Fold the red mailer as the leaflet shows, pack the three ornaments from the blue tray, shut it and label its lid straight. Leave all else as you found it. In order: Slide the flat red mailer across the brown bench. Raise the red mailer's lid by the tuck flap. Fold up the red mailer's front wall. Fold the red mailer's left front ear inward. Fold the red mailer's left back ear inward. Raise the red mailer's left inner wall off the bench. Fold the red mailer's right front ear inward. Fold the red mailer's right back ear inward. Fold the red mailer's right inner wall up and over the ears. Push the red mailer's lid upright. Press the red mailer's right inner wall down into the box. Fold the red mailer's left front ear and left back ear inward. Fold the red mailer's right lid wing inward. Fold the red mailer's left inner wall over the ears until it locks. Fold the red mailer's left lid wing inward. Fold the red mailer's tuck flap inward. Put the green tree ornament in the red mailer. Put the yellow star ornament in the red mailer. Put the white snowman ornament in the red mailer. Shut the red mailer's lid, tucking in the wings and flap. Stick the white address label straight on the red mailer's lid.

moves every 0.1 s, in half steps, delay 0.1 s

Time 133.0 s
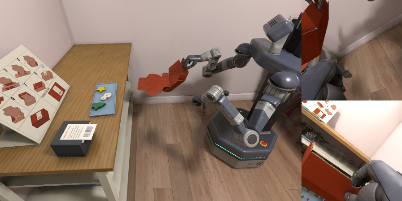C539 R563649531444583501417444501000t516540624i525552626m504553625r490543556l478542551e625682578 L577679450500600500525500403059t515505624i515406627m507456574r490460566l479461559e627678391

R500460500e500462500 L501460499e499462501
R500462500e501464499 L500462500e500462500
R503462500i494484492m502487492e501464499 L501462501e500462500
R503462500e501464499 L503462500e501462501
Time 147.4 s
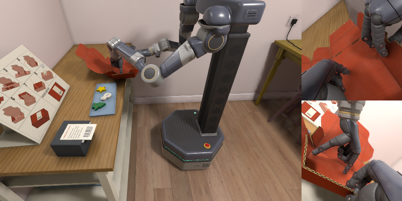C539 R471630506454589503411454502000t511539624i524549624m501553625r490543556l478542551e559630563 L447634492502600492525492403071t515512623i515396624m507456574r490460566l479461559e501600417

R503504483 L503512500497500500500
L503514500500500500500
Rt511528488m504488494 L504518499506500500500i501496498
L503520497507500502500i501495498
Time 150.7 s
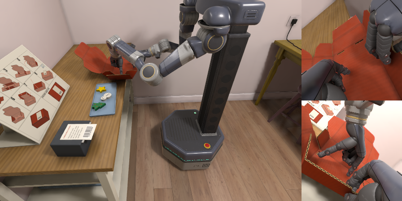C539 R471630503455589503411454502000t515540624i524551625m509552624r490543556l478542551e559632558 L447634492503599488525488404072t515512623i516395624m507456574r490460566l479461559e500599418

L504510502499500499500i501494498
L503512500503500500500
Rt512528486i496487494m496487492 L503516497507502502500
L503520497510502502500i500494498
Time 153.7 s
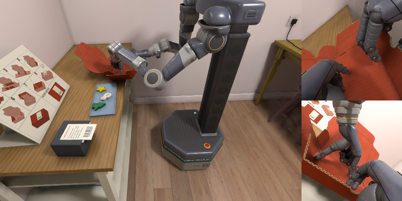C539 R472630503455589502411454502026t515526624i524567625m507567625r490541566l479540559e559632560 L447636492500600501525501403074t515515622i515395624m507456574r490460566l479461559e505605415

R504494499 Lt501487504
R503494500
R503496500 Lt501486504
R503496500 Li501514503
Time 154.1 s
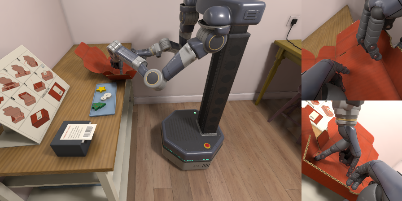C539 R472629503455589502411455502026t515526624i524567625m507567625r490541566l479540559e559632559 L447636492500600500525501403074t515514622i515395624m507456574r490460566l479461559e504605415

hold
Lt501486504
hold
hold
Lt500486504
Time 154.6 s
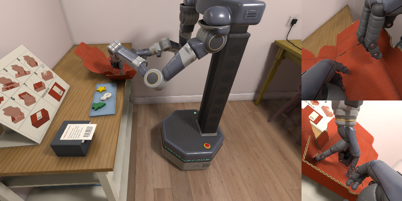C539 R473629503455589502411454502026t515526624i524567625m507567625r490541566l479540559e559632559 L447636492500600501525501403072t515513623i516395624m507456574r490460566l479461559e504605415

hold
R501502499
Lt500485504
hold
hold
Li500514503
hold
hold
Li500513503
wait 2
Lt500485503
hold
Lt500484503
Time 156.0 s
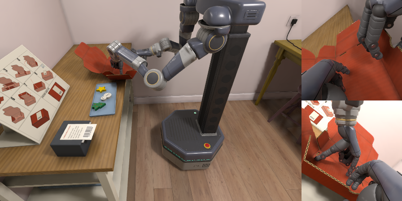C539 R473629503454589502411454502026t515526624i524567625m507567625r490541566l479540559e559632560 L447636492500600500525501403072t515513623i515396624m507456574r490460566l479461559e505605415

hold
hold
Lt500484504
hold
hold
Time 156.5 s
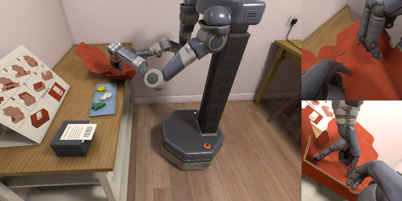C539 R473629503454589502411454502026t515526624i524567625m507567625r490541566l479540559e559632560 L447636492500600501525501403072t515513623i515396624m507456574r490460566l479461559e505605415

hold
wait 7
R503482511493496496500t500495500i500505500m500505500
R508464523486490491500t500487500i500513500m500513500
R511452529482486487500t500479500i500520500m500520500
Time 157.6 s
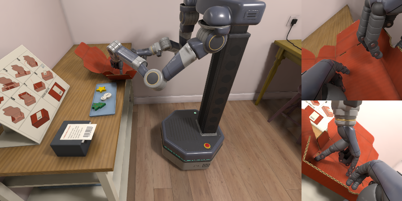C539 R473626505457590498410457501032t515524624i524570625m507570625r490541566l479540559e560631561 L447636492500600500525501403072t515512623i515396624m507456574r490460566l479461559e504605415

R511450529481486485500t500475500i500524500m500524500e514514462
R511456529485484487500t500478500i500524500m500525500e507516449
R509466530489484488500t500484499i500517499m499518500e491508473
R511476537496480490500t500490498e480494517 Lt501484504
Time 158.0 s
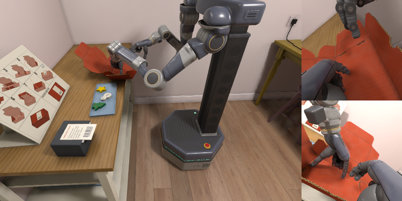C539 R476616511467593482406466495092t515495625i524602625m507601626r490541566l479540559e560634554 L447636492500600500525501403072t515512623i515396624m507456574r490460566l479461559e504605415

R513488551506474489500e482482556
R513496560512472489500e490472573
R513500563512470489500
R513500563514468489500 Lt500484504
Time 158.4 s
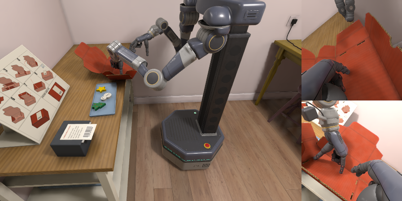C539 R479614522479596482407474475096t515488623i524605624m506606626r490541566l479540559e558628568 L447636492500600500525500403071t515512623i515396624m507456574r490460566l479461559e504605415

R511500561514468489500
R511500558514470489500
R510500557514470489500
R507500557514468489500
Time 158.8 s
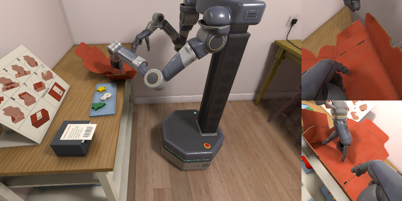C539 R482614536490599489414486451096t515488623i524605624m506606626r490541566l479540559e557620581 L447636492500600500525501403071t515512623i515396624m507456574r490460566l479461559e505605415

R507498557514468489500e497448558 Lt500485503
R506498550513472490500e499450551 Li501513503
R503500538510480493500 Lt500486503
R502500523506488494500
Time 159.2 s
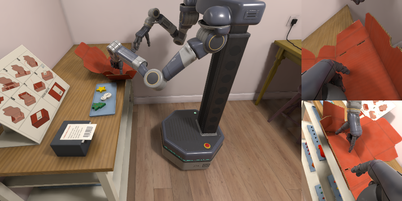C539 R483614549499600498426498432096t515488623i524605624m506606626r490541566l479540559e557611591 L447636492500600500525501403071t515512623i515396624m507456574r490460566l479461559e505605415

hold
hold
hold
Li500513503
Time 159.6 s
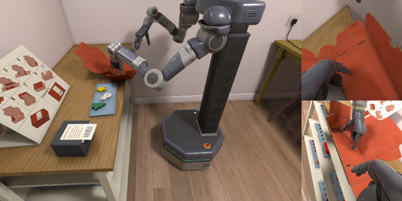C539 R484614551500600500429500430096t515488623i524605624m506606626r490541566l479540559e556610591 L447636492500600501525501403072t515512623i516396624m507456574r490460566l479461559e505605415

Lt500485504
hold
hold
R500500497
hold
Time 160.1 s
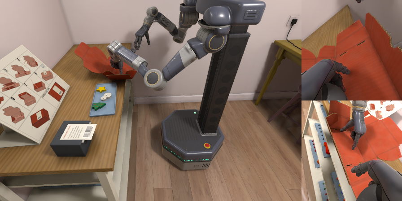C539 R484614551500600500429500430096t515488623i524605624m506606626r490541566l479540559e556610591 L447636492500600501525501403071t515512623i515396624m507456574r490460566l479461559e505605415

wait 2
R500500500
hold
Ri499501500m500495500
Ri496501500m499474496 Lt500486503
Ri493500499m499448478
Ri493500499m500449458
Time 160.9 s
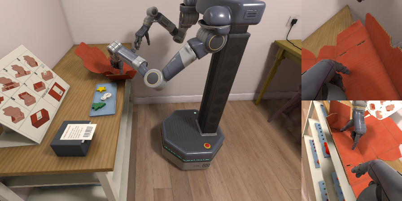C539 R484614551500600500429500430093t515488623i521605624m505587624r490541566l479540559e556610591 L447636492500600501525501403071t515513623i515396624m507456574r490460566l479461559e505605415

Rm501469456
Rm501490472
hold
hold
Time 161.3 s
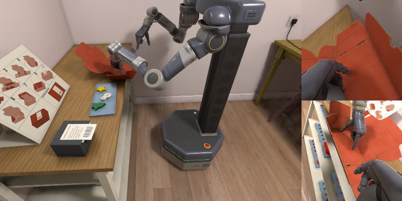C539 R484614551500600500429500430072t515488623i515605623m506544576r490541566l479540559e556610591 L447636492500600501525501403072t515513623i515396624m507456574r490460566l479461559e505605415

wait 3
Lt500486503
Lt500487503
Lt500489503
hold
hold
Re490516487
Re479532470 Li501512503
Re474536461
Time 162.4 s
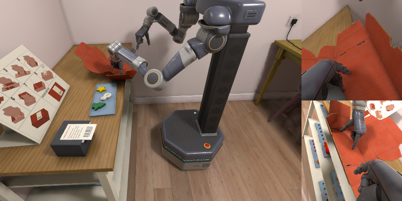C539 R484614551500600500429500430072t515488623i515605623m506544575r490541566l479540559e554613588 L447636492499600501525501403072t515513623i515397624m507456574r490460566l479461559e505605415

Re473534460
Re479522473 Lt499489503
hold
hold
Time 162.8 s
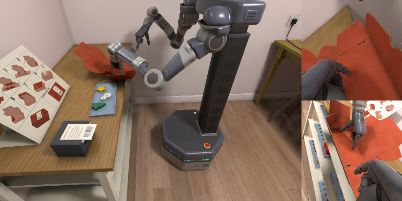C539 R484614551500600500429500430072t515488623i515605623m506544575r490541566l479540559e550618582 L447636492499600501525501403072t515513623i515397624m507456574r490460566l479461559e505605415

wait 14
Li500512503
hold
hold
hold
hold
hold
hold
hold
hold
Lt500489503
hold
Li501512503
hold
hold
hold
R513530502500502500500e536514488
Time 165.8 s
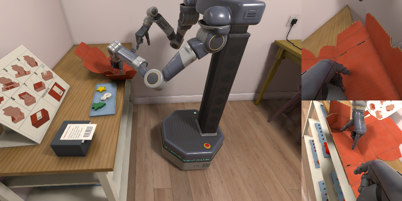C539 R484614551500600500429500430072t515488623i515605623m506544575r490541566l479540559e550618582 L447636492499600501525501403072t515513623i515397625m507456574r490460566l479461559e505605415

R525562503500504500500e564534463
R524570499501504501500e559544443
R510564493501504501500
R483544491
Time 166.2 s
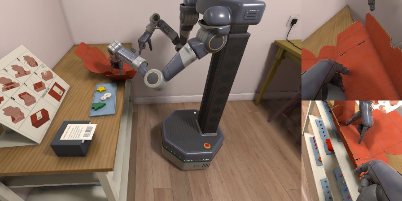C539 R488628551500600500427500432072t515488623i515605623m506544575r490541566l479540559e562627571 L447636492499600501525501403072t515513623i515397625m507456574r490460566l479461559e505605415

R462522492
R451500492
R447482488
R451474475
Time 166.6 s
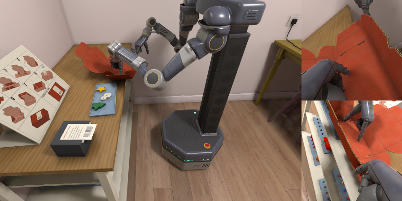C539 R478629549500600500427500432072t515488623i515604624m506544575r490541566l479540559e555624576 L447636492499600501525501403072t515513623i515397625m507456574r490460566l479461559e505605415

R460474461
R473478448
R484486443i500503499
R497496442e480498497
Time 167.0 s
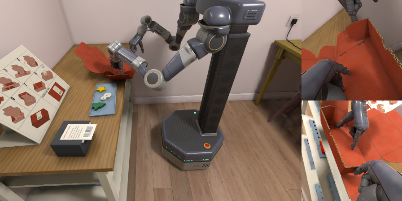C539 R471625538500600500426500432071t515488623i515604624m506544575r490541566l479540559e545620578 L447636492499600501525501403072t515513623i515397625m507456574r490460566l479461559e505605415

R507502449
R500500477i501501499
R486496505i501500500
R464492537i501498501
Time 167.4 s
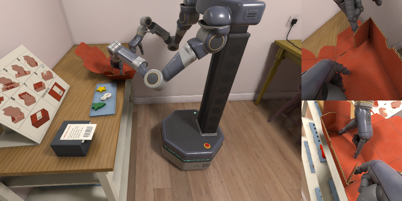C539 R470625533500600500426500432072t515488623i515605623m506544575r490541566l479540559e543620578 L447636492499600501525501403072t515513623i515397625m507456574r490460566l479461559e505605415

R446488560i500497501
R435496568i500499501
R429506565i500502500
R428514564
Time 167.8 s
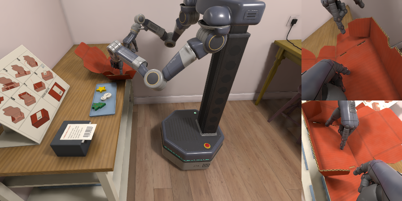C539 R456624547500600500427500432072t515488623i515604624m506544575r490541566l479540559e536613583 L447636492499600501525501403072t515513623i515397625m507456574r490460566l479461559e505605415

R425518558
R426520544
R424522525
R426522507
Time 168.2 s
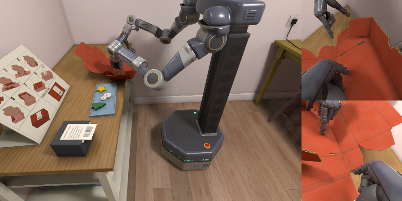C539 R439629557500600500427500432072t515488623i515605624m506544575r490541566l479540559e526607584 L447636492499600501525501403072t515513623i515397625m507456574r490460566l479461559e505605415

R431522491
R444520476
R460516467
R491510464
